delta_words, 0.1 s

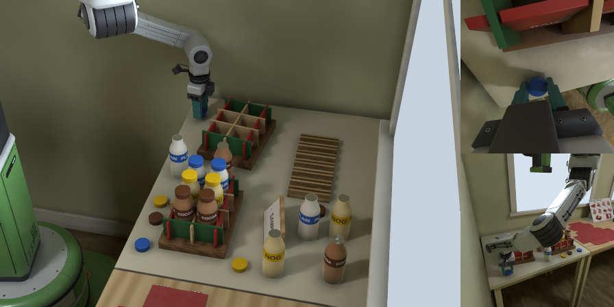R -102 1205 1723, 0 100 0, -35 0 -94, 39. Base. Camera 2029, 0 63 78, 100 0 0

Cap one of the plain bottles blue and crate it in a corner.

R right 1 up 39 near 1 close 10 B500500500
